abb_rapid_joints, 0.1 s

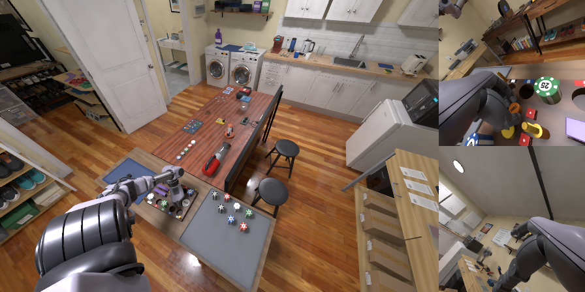R joints -52 32 129 -120 -32 141, 317 -250 429, 88 0 -47, 47 0 88, 96, tips 15 -12 123, 26 105 124, 5 106 125, -16 106 122, -40 102 103. L joints -16 44 63 84 -80 -134, 152 518 54, 0 0 -100, 17 99 0, 20, tips 15 -28 124, 22 -64 125, 5 -64 125, -12 -43 56, -28 -40 50. Torso joints 787. Base. Head 59 48. Camera 200 68 998, 34 57 -75, 86 -51 0
T_ROB_R: MoveAbsJ [-51.9,31.6,129.0,-120.3,-32.1,141.4], vmax, fine, tool0;
T_ROB_R: g_MoveTo 96.0;
T_ROB_R: Set_thumb [15.0,-12.1,123.1];
T_ROB_R: Set_index [25.9,105.4,124.4];
T_ROB_R: Set_middle [5.0,106.4,125.3];
T_ROB_R: Set_ring [-16.1,106.2,121.7];
T_ROB_R: Set_little [-39.7,102.0,103.2];
T_ROB_L: MoveAbsJ [-15.8,43.8,63.5,84.4,-79.9,-133.7], vmax, fine, tool0;
T_ROB_L: g_MoveTo 20.3;
T_ROB_L: Set_thumb [14.8,-28.4,124.4];
T_ROB_L: Set_index [22.0,-63.9,124.9];
T_ROB_L: Set_middle [5.0,-63.6,125.2];
T_ROB_L: Set_ring [-11.8,-43.1,56.0];
T_ROB_L: Set_little [-27.8,-40.2,50.5];
Set_torso [786.8];
Set_base [0.0,0.0,0.0];
Set_head [59.2,48.2];

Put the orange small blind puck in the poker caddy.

T_ROB_R: Set_thumb [15.0,-12.0,123.1];
T_ROB_R: Set_ring [-16.1,106.2,121.8];
T_ROB_L: MoveAbsJ [-16.0,43.8,63.8,84.4,-79.8,-133.5], vmax, fine, tool0;
T_ROB_L: g_MoveTo 5.4;
T_ROB_L: Set_thumb [15.7,-38.7,121.3];
T_ROB_L: Set_index [22.0,-59.9,123.8];
T_ROB_L: Set_middle [5.0,-57.7,123.1];
T_ROB_L: Set_ring [-11.7,-43.2,56.0];
T_ROB_L: Set_little [-27.6,-40.3,50.4];
Set_head [59.1,48.2];
